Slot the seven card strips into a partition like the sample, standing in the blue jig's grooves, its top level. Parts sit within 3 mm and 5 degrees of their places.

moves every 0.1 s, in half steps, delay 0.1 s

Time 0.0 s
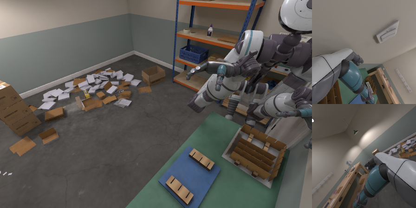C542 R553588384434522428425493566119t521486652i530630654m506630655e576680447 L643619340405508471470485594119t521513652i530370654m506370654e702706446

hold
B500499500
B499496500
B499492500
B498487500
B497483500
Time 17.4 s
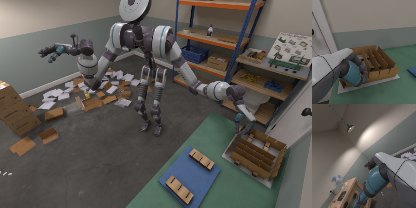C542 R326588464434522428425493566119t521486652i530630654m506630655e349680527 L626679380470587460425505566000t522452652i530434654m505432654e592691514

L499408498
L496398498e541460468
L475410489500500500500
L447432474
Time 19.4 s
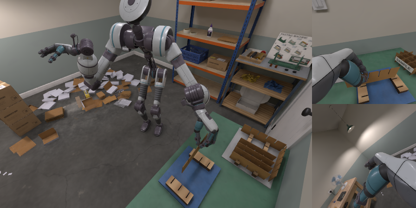C542 R326588464434522428425493566119t521486652i530630654m506630655e349679527 L548655342476590462423506564000t522452653i530434654m505433654e579677464

L479562491
L492544499e498514518
L500522500
hold
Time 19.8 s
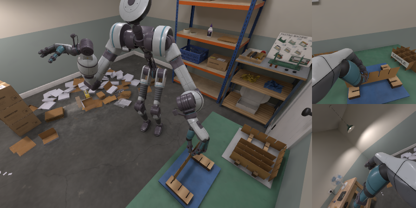C542 R326588464434522428425493566119t521486652i530630654m506630655e349679527 L544666340476590462423506563000t522452653i530434654m505433654e577681467

L500504500
hold
hold
hold
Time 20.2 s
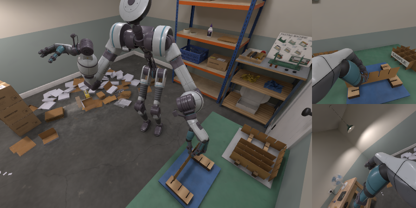C542 R326588464434522428425493566119t521486652i530630654m506630655e349680527 L543666340476589462423506564000t522452653i530434654m505433654e577681468

L500508500
L498516501500502500500
L498520501499504498500
L498518501
L500514500
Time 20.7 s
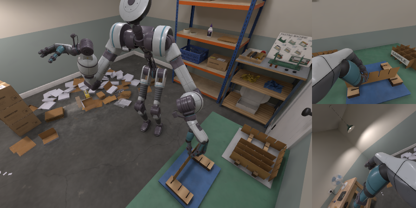C542 R326588464434522428425493566119t521486652i530630654m506630655e349680527 L543669340476590462424507565000t522452653i530434654m505433654e577682470

L500512500
L497510500
L494508499
L493504500
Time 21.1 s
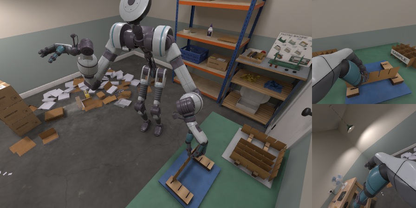C542 R326588464434522428425493566119t521486652i530630654m506630655e349680527 L543672340476589462424507565000t522452653i530434654m505433654e577683470

L493502500
L494502499
L494502499
L494502499
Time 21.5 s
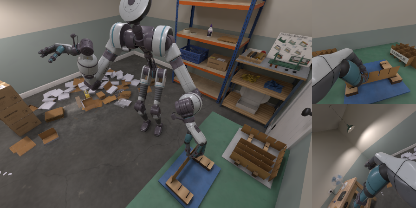C542 R326588464434522428425493566119t521486652i530630654m506630655e349680527 L542672340476589462424507565000t522452653i530434654m505433654e576683470

L494504499
L496508498
L499510496
hold
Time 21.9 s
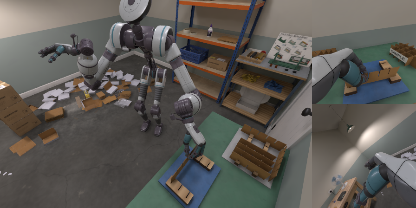C542 R326588464434522428425493566119t521486652i530630654m506630655e349680527 L541674340476589462424507565000t522452653i530434654m505433654e575684470

hold
hold
L500504500497500502500
L502508499496500505500
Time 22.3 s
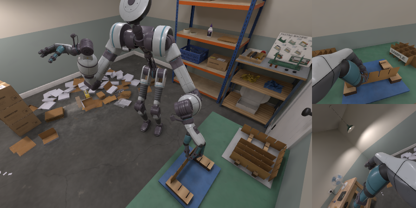C542 R326588464434522428425493566119t521486652i530630654m506630655e349680527 L541674339476589461424507565000t522452653i530434654m505433654e575684471

L502508499
L502504496498500501500
L502504496
L502504496498500501500
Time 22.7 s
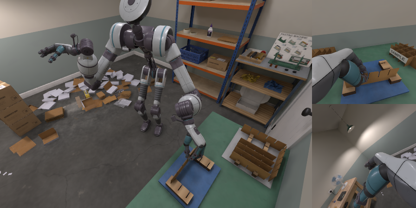C542 R326588464434522428425493566119t521486652i530630654m506630655e349680527 L541675339474588461424507565000t522452652i530434655m505433654e575685472

L500504497
L500504497
L499506498498500501500
L497508500
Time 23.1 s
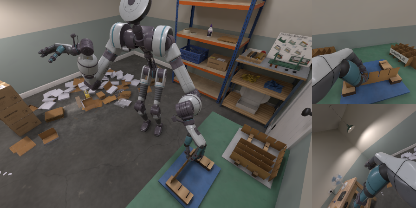C542 R326588465434522428425493566119t521486652i530630654m506630655e349680527 L542676339474588460424507565000t521452652i530434655m505433654e575685472

L497516502497500502500
L499522506
L501524504498500504500
L501518502
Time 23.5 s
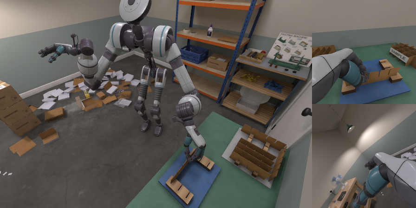C542 R326588464434522428425493566119t521486652i530630654m506630655e349680527 L541679339472586458424506565000t521452652i530434655m505433654e575688476

L501510502
L501506502
hold
hold
Lt501489496i500509496m501504498
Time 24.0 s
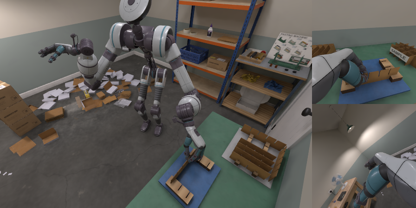C542 R326588465434522428425493566119t521486652i530630654m506630655e349680527 L542680340471586458424506565000t522452653i530434654m506433654e575688477

Lt500496499i500503499m500501500
Lt500501500i500499500m500499500
hold
Lt500501500i500499500m500499500
Li500499500m500499500
Lt500503500i500497500m500497500
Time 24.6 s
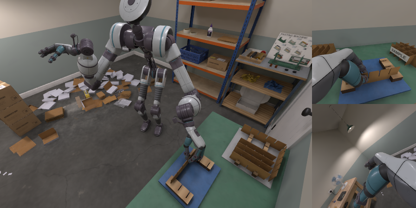C542 R326588464434522428425493566119t521486652i530630654m506630655e349680527 L542681340471586458424506565002t522454653i530432655m505431654e575688477

Lt500507500i500490500m500493500
Lt500511500i500488500m500490500
Lt500512500i500488500m500489500
Lt500508500m500492500
